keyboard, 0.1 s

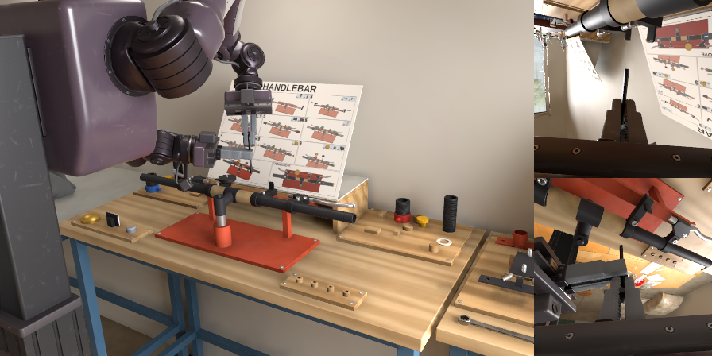R -57 294 1151, -2 85 -53, 100 0 -3, 4. L -64 324 1145, 99 12 -4, 4 0 100, 5. Base. Camera 545, -2 32 95, 100 5 0

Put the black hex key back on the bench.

R> z18 L> x4
